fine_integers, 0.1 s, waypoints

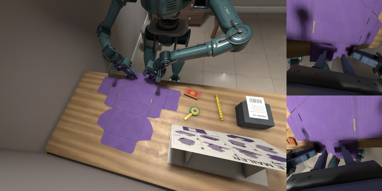R 410 -107 45, -2 50 -87, 2 -87 -50, 45. L 402 4 47, 1 -50 -86, 4 -86 50, 45. Base. Camera 856 221 726, -40 -27 -88, -33 93 -13
41028,-10735,4524,-26172,-370,240,4455,40182,376,4694,26142,546,10,4501,0,0,0

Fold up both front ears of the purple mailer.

40999,-10314,2738,-26162,-363,232,4453,40201,-13,2933,26131,546,18,4510,31,6,-2
